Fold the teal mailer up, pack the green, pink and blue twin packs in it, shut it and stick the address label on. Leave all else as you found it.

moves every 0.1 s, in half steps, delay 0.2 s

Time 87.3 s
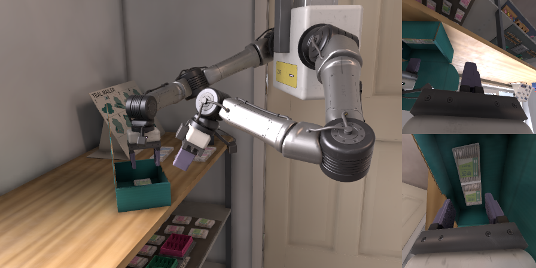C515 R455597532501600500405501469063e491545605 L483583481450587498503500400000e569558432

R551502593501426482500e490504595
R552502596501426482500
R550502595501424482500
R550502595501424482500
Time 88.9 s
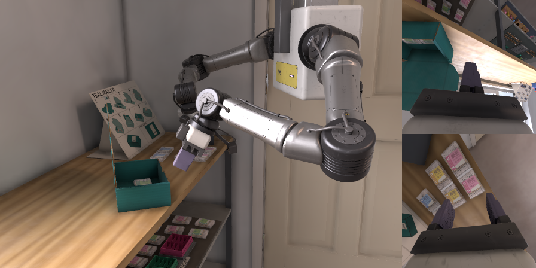C515 R495594607518593533578507438066e496537671 L483583480450587498503500400000e570558432

R517556536500470492500
R507558512
R499540502
R500518500
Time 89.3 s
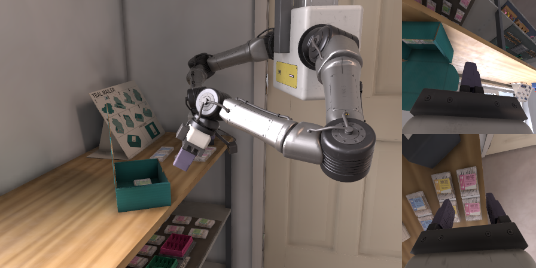C515 R502602620512592538595500470066e502538681 L483583481450587498503500400000e570558432

R500504500
hold
hold
R498526499500502500494
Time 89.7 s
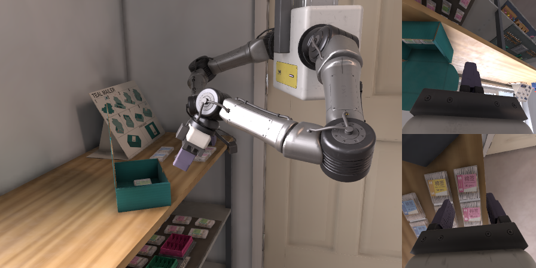C515 R502607620512591539596500470066e502540680 L483583480450587498503500400000e570558432

R498550501e501518490
R499556502500502500500
R500542500
R500524500
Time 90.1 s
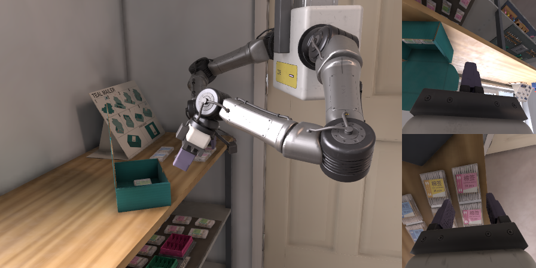C515 R502612620513591538595500470062e502543679 L483583480450587498503500400000e570558432

hold
hold
R500500500500500500475
hold
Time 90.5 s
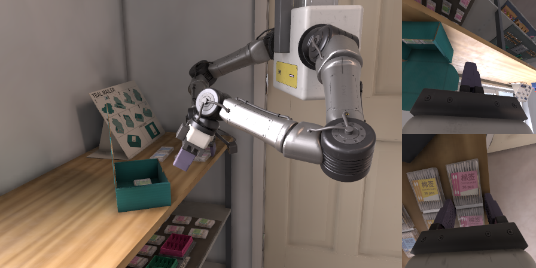C515 R502618620513591538595500469060e503545678 L483583480450587498503500400000e570558432

hold
hold
hold
hold
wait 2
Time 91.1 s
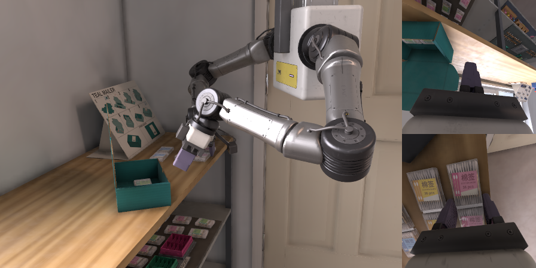C515 R502618620513591538595500469051e503545678 L483583480450587498503500400000e570558432

hold
hold
R500472500
R500442500
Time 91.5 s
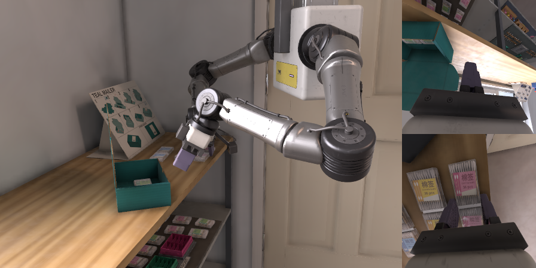C515 R502618620513591539595500469046e503545678 L483583480450587498503500400000e570558432

R496416499
R494406492500504500500
R487414471502520501500
R480436451502538499500e472476467
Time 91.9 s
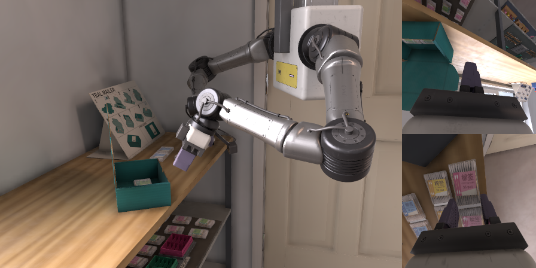C515 R502605620512592538595500469046e502540680 L483583480450587498503500400000e570558432

R470464429501554498500
R464482415500566500500
R461494408500572500500
R460498406499572502500
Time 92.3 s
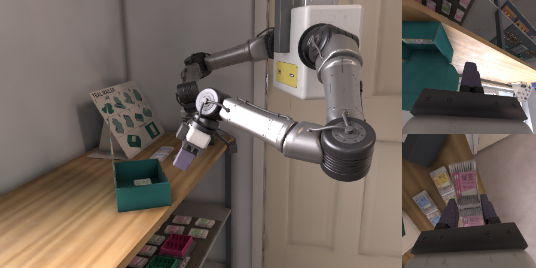C515 R497593609524591533582500442046e497535675 L483583480450587498504499400000e570558432

R460498406498572501500
R458498405498572501500
R459500403500572500500
R457500403500572500500e486512438
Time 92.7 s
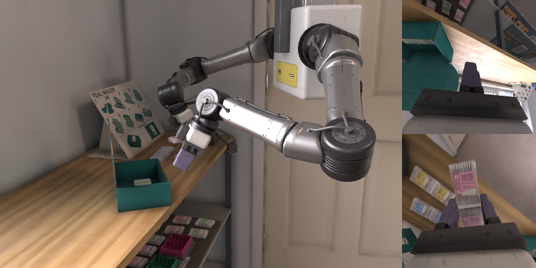C515 R488592589537591517541500409046e492540661 L483583480450587498504499400000e570558432

R455500402499572502500e488506440
R454498404499572502500
R454498404499572502500
R452500404498572501500
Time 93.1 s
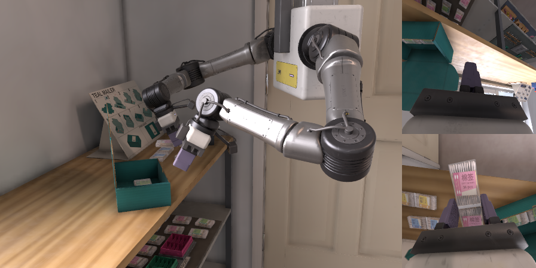C515 R478592569541591497491501400046e489542648 L483583480450587498504499400000e570558432

R452500404499572502500
R452500405499572502500
R452498405499572502500
R450500405499572502500e500494434
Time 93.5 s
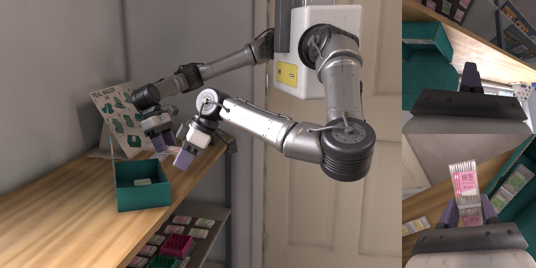C515 R468592549534591477443501418046e488544635 L483583480450587498504499400000e570558432

R450500405499572504500
R452502412499566504500
R463516438499548502500
R479530465501530502500 L500500500
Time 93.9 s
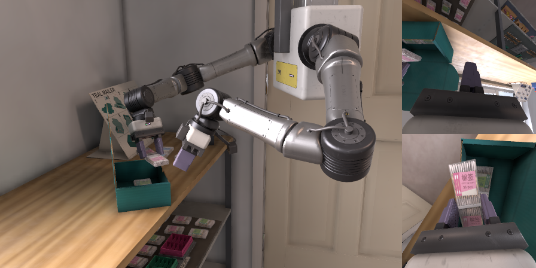C515 R458592530518591463410501457046e488544621 L483583480450587498504499400000e570558432

R489528487501514502500
R495514495499506502500
hold
R500502500
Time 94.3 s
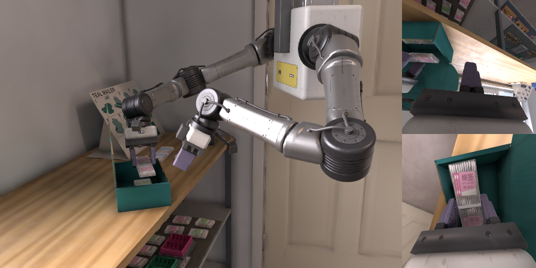C515 R454596523511591461403501475046e489545612 L483583480450587498504499400000e570558432

hold
hold
R500532500
R500562500
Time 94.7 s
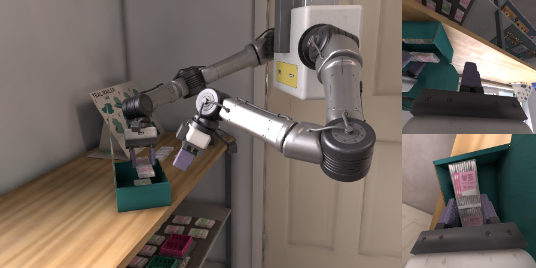C515 R454596523510591460403500476046e489546612 L483583480450587498503500400000e570558432

R502570501
R500558500
R498544499
R498534499499500502516
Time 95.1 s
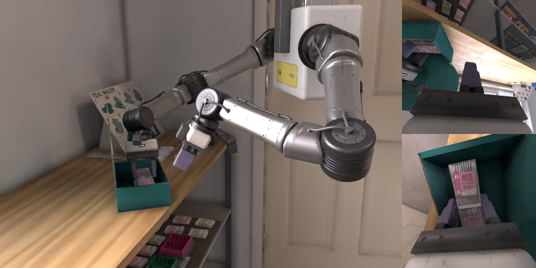C515 R454608523510591460403501476046e492550609 L483583480450587498504499400000e570558432

R500518500
hold
R500500500
hold
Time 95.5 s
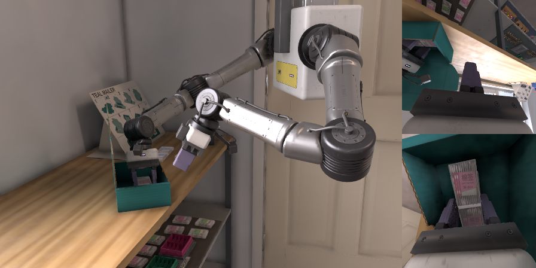C515 R454614523510591460403500476047e494554607 L483583480450587498503499400000e570558432

hold
hold
hold
R500462500e485476510
R499426504502500499504
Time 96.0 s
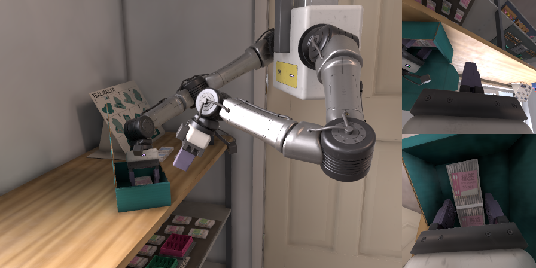C515 R454614523510591460403500476062e494554607 L483583480450587498503500400000e570558432

R496406522504502501500
R500412544506504500500
R503442578513510499500
R504476603521514500500e481474590
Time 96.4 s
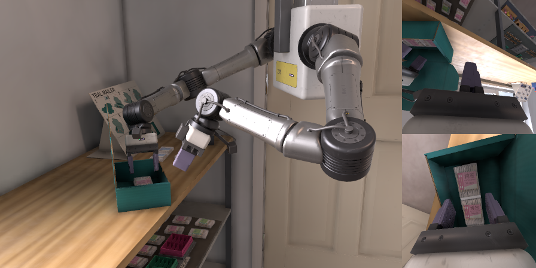C515 R454599525509592462403500477066e490547612 L483583480450587498503499400000e570558432

R503498617523514500500e488480594
R501502621523514500500e495482592
R503506621523516500500e500484589
R504506619523516500500e505484587
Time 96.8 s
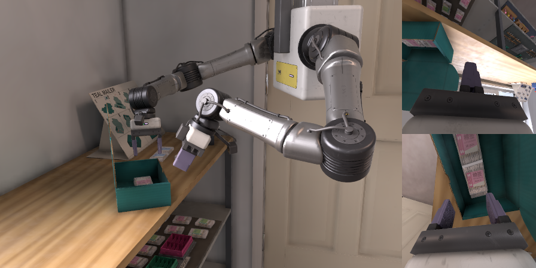C515 R455594546506596473401502486066e486542630 L483583480450587498503500400000e570558432

R503504621523514498500e508486581
R503504621521514498500e513484580
R503506621521516500500e515482579
R503504621523516500500
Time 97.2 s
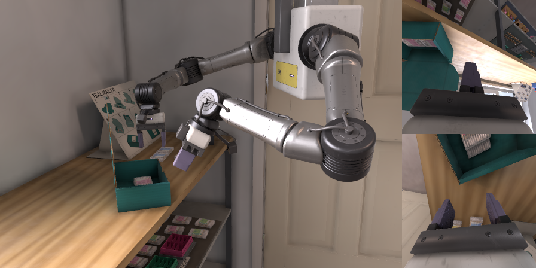C515 R456594571504599488400503497066e488539648 L483583480450587498503500400000e570558432

R504502619523514500500
R502502619523514500500
R504504619523516500500
R504506618523516500500e526482561
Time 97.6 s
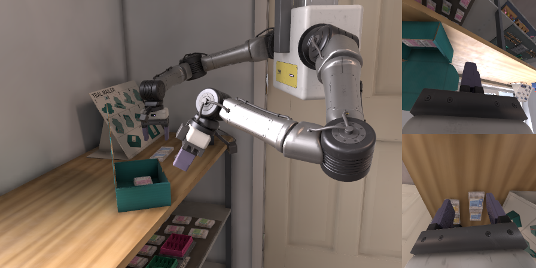C515 R457595596503600503400503509066e492535664 L483583480450587498503500400000e570558432

R504522605519514499500e525488551
R503542586516510500500
R502556551510506501500
R501558517
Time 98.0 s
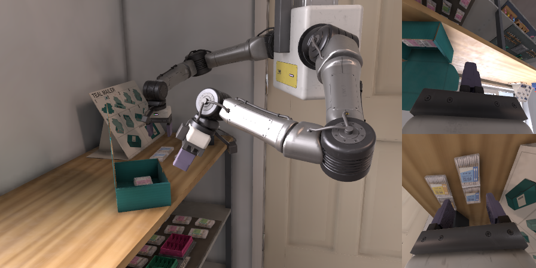C515 R458598619504598517402501520066e498532677 L483583481450587498503500400000e570558432

R500540500
R498518499
R498504501
hold
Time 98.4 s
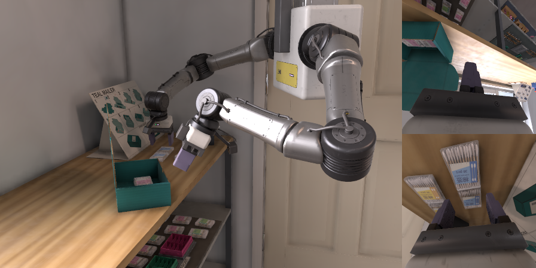C515 R458608623504598520402500521066e500537678 L483583480450587498504499400000e570558432

hold
hold
R501524498500500500494
R501548498
R502554499
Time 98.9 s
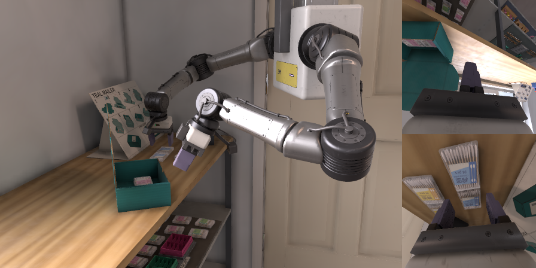C515 R458608623504598520402500521066e500537678 L483583480450587498503499400000e570558432

R502542499
R500524500
R500508500500500500500e497498497
hold
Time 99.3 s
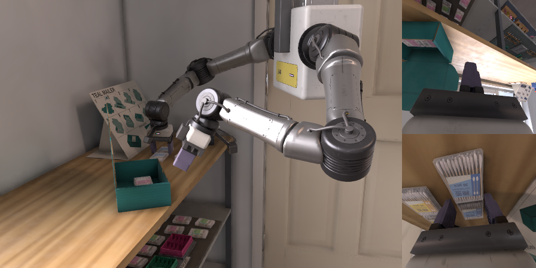C515 R459618623504598520402500521060e500542676 L483583480450587498504499400000e570558432

R500498500500500500475
hold
R500500500
hold
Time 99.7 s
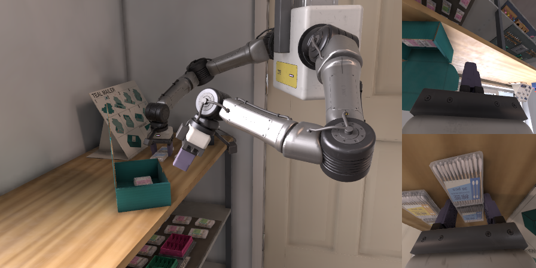C515 R459619623504598520402500521054e500542675 L483583480450587498503500400000e570558432

hold
hold
hold
R500472500
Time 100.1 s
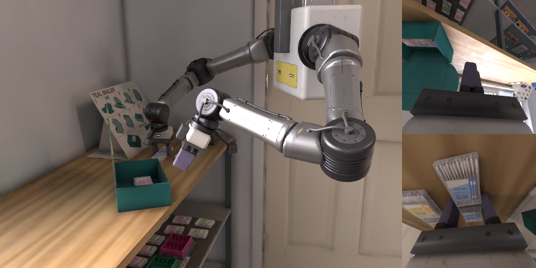C515 R458619623504598520402500521046e500542675 L483583480450587498503500400000e570558432

R500442500
R497412497
R497404487e491452510
R498412456501494498500
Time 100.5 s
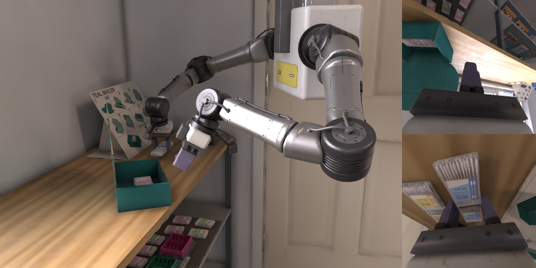C515 R459611623504598520402500521046e500539677 L483583480450587498503500400000e570558432

R498434427501488498500
R496464401500486500500
R495486391500486500500
R494496386500484500500e464506407
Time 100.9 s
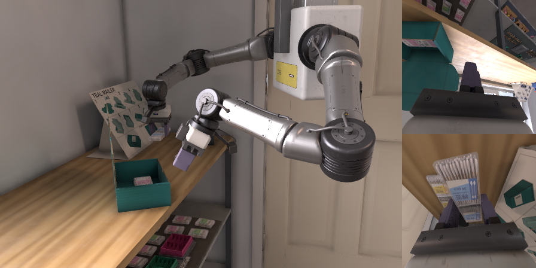C515 R458595613504598521401500516046e496532674 L483583480450587498504499400000e570558432

R494498388500484500500e467504402
R494498388500484500500e474502401
R496498389500484500500e479502398
R496496389499484502500e485502398
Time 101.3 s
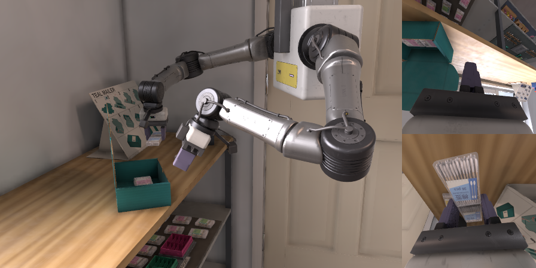C515 R456594589502598521400501505046e488533656 L483583480450587498504499400000e570558432

R494496388498484501500e491502398
R494498388498484499500e497502391
R496498389500484500500e504500389
R496498387499484502500e511498387
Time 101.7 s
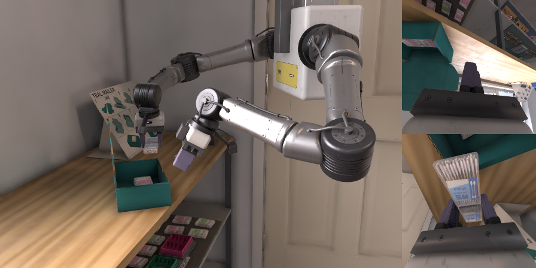C515 R455593566499598521400501493046e484533634 L483583480450587498504499400000e570558432

R496498387499484502500e519498381
R495498391499486502500e528498379
R496500397499486502500e537498384
R496516426500490500500e537502411
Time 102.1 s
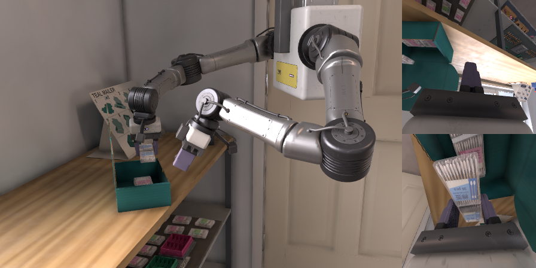C515 R453593542497598521402501482046e486533610 L483583480450587498504499400000e569558432

R497530458500494500500e531514442
R498528485e518516474
R499514496499498502500e507508491
R499504498
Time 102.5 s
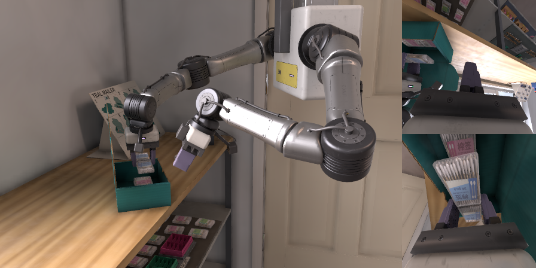C515 R453596529496598521403501476046e493534590 L483583480450587498504499400000e570558432

hold
hold
hold
R500524500
R500548500
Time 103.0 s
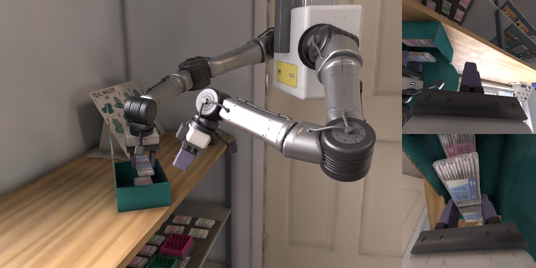C515 R452597528495598521403500476046e494535589 L483583480450587498503499400000e570558432

R502556501
R500546500
R498534499
R498526499500500500516
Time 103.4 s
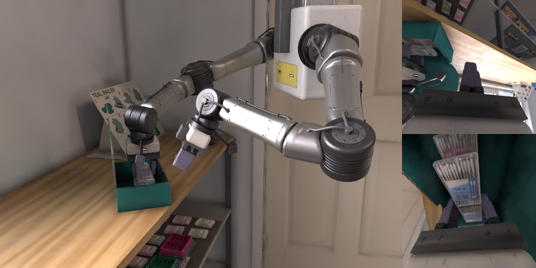C515 R453605528495598521403500476046e496539586 L483583480450587498504499400000e570558432

R500514500
hold
hold
hold
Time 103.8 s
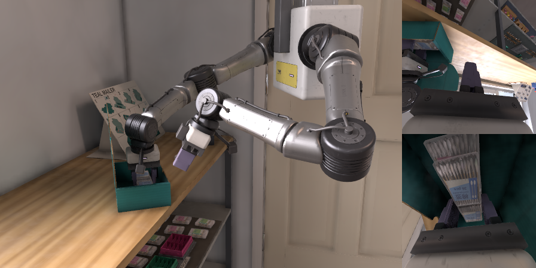C515 R452611528495598521403500476052e499542583 L483583480450587498504499400000e570558432

R500500500
hold
hold
R500466500
R499434502500498500460
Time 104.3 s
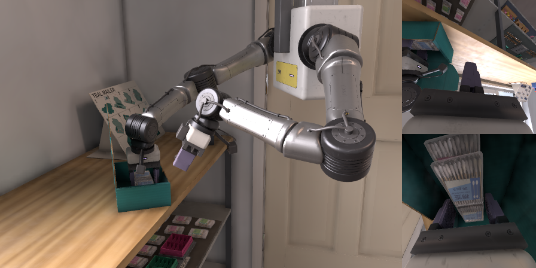C515 R452611528495598521403500476062e499542584 L483583480450587498503500400000e570558432

R498416514499492502460e456452552
R499426527501484502460
R501446540503470505460
R504470547504456507460
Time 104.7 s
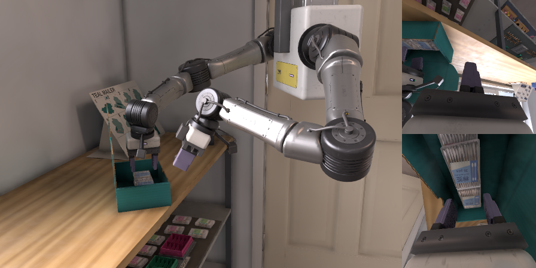C515 R452598530493598520404499472051e494537590 L483583480450587498503500400000e570558432

R503482555504448507462
R502488559504448507500e473474582
R500490560506448510500
R500490558506448510500
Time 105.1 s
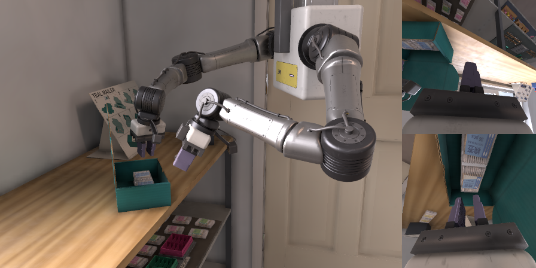C515 R453591540482597519418495443015e487531605 L483583480450587498503500400000e570558432

R503490557504448509500
R502490559504448509500
R502488559506448510500
R503488557506450508500e498474574
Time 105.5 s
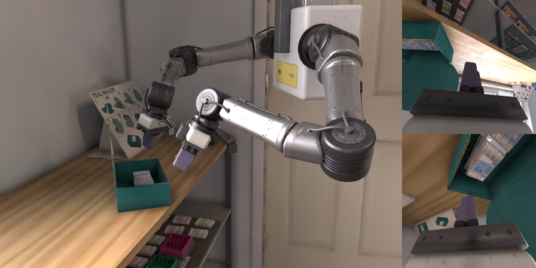C515 R454589552468594512445492417000e483526622 L483583480450587498503500400000e570558432

R503490557506450508500e501470577
R503490557504448509500e505472578
R505490557504448509500
R505488557504448509500
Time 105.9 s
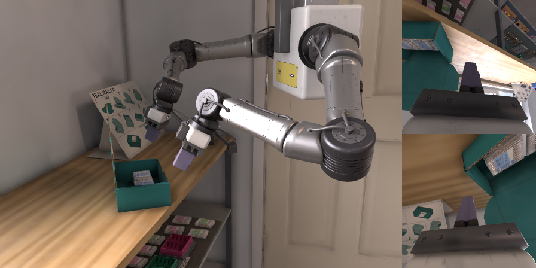C515 R455587564459591502480493402000e483521639 L483583480450587498503500400000e570558432

R503490555506448510500
R505490555506450510500
R505490555504450509500e525472575
R504490551504454507500e526474572
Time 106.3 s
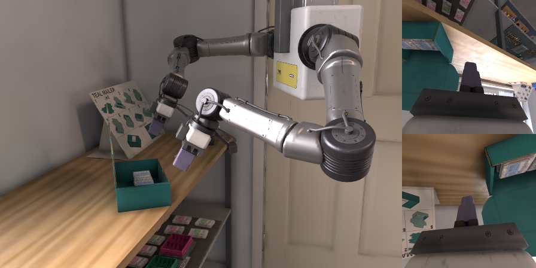C515 R456584576454588488519497402000e486516656 L483583480450587498503500400000e570558432

R503494532503470505500e517484542
R503498511
hold
hold
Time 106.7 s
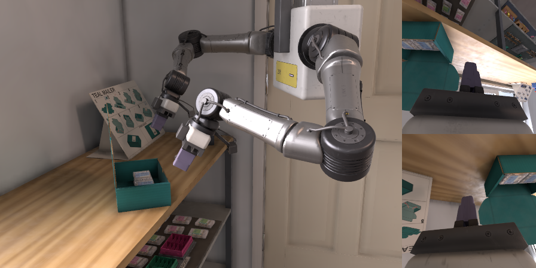C515 R457583585455586478544500410000e491512669 L483583481450587498503500400000e570558432

B500500501
B500500511
B500500528
B500500544
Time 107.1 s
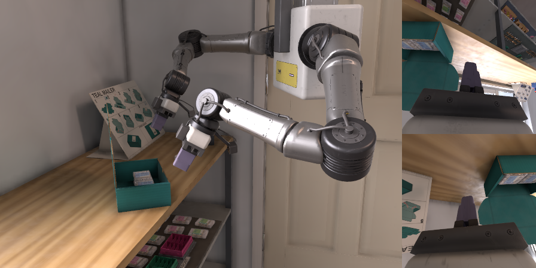C515 R457583584455586478544500410000e491512669 L483583480450587498504500400000e570558432

B500500548
B500500539
B500500521
hold
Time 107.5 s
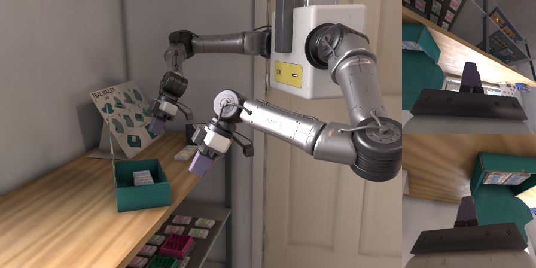C515 R456583568458586473554500416000e481512658 L495583468451587492516499401000e585558431

R497500503
hold
hold
hold
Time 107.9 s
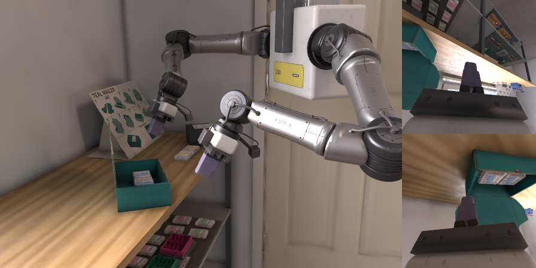C515 R456583565458586472556500417000e478512653 L497583466451587491518500402000e590558431

R495488472512474495540 L483502508498500506500
R490476445523446492540 L465504515496498513500
R487466428530432490540 L448504521497496520500
R488468430530432490540 L442504523495496524500
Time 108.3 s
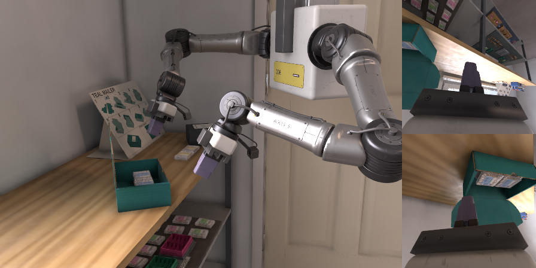C515 R456581562464589472566503425000e477510652 L495583467449585490518499402000e589559431

R490468431530432488540 L441506527495496524500
R488468432530430488500 L440506529495496526500
R488468432530430488500 L439504526495496526500
R487468434530430490500 L439504526493496525500
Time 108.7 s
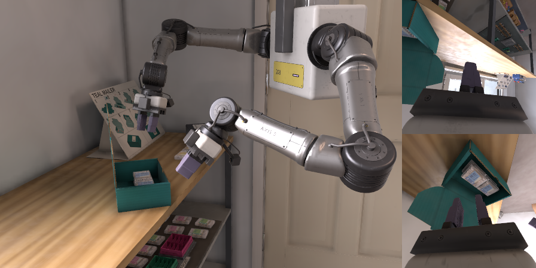C515 R453575547484597480594508466032e475501634 L483584472436575486521500402000e582567437

R488460440527436491500e510496403 L437504524493496525500
R483446450523444492500e515486409 L436506520495496526500
R475422464514466496500e516472436 L437506511497498518500
R467406476e515464463 L438506506
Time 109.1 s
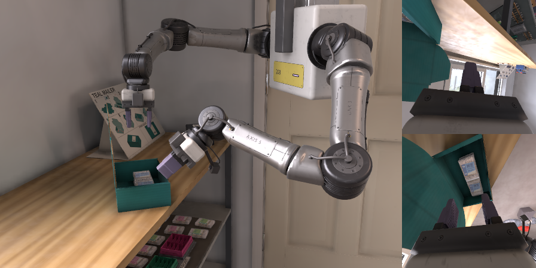C515 R450567534498600496599502514049e475501614 L470585477424562481524499403000e575575446

R451406482502498501500e515470463 L444504501
R435426482e518488449 L451506497
R433462479e520508437 L460506493
R440490483 L469504493
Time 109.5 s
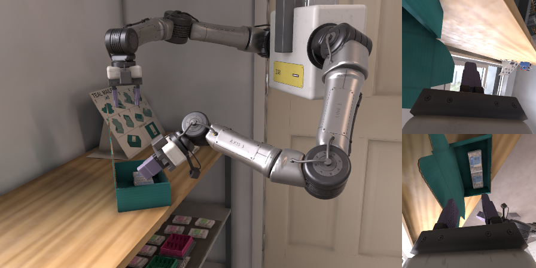C515 R441549529500600500597500524049e478495603 L457586479421558480524500403000e567578452

R461504491 L482502497
R480506497 L492502500
hold
R498502499
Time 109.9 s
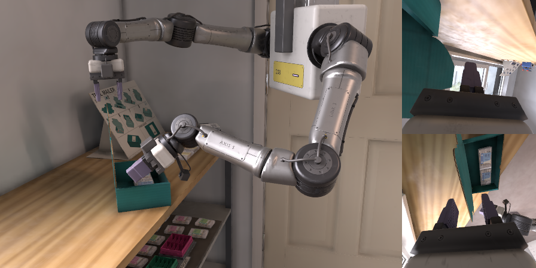C515 R431546526501600500597499524049e482498590 L452587478421558480524500403000e562577455

hold
hold
R498536499 L490500499
R496570501 L477500500
R498586501 L469498500
